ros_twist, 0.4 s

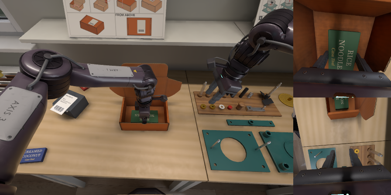R 490 -259 213, 2 21 -98, 100 -2 1, 40. L 511 8 20, 0 0 -100, -100 1 0, 74. Base. Head 0 51. Camera 133 -2 649, 63 0 -78, 0 -100 0

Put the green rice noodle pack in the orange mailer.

right_twist: {linear: {x: -0.002, y: 0.002, z: 0.000}, angular: {x: 0.00, y: 0.00, z: 0.00}}
right_gripper: {position: 0.040}
left_twist: {linear: {x: -0.001, y: 0.001, z: -0.005}, angular: {x: 0.00, y: 0.00, z: 0.00}}
left_gripper: {position: 0.072}
cmd_vel: {linear: {x: 0.000, y: 0.000}, angular: {z: 0.000}}
head: {pan: 0.00, tilt: 0.00}
